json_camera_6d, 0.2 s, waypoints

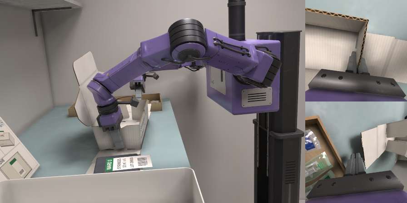R -68 3 1510, -1 90 -43, -12 -43 -90, 4. L -112 145 1054, 24 92 32, -12 35 -93, 6. Base. Camera 391, -7 -97 -22
{"right": {"position": [-0.068, 0.003, 1.510], "rotation": [0.993, -0.043, -0.108, -0.116, -0.429, -0.896], "gripper": 0.004}, "left": {"position": [-0.112, 0.145, 1.054], "rotation": [0.963, -0.188, -0.192, -0.117, 0.352, -0.929], "gripper": 0.006}, "base": [0.000, 0.000, 0.000]}

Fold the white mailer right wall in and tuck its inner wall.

{"right": {"position": [-0.069, 0.005, 1.511], "rotation": [0.993, -0.045, -0.109, -0.118, -0.423, -0.898], "gripper": 0.007}, "left": {"position": [-0.111, 0.150, 1.055], "rotation": [0.959, -0.206, -0.197, -0.113, 0.357, -0.927], "gripper": 0.000}, "base": [0.000, 0.000, -0.001]}
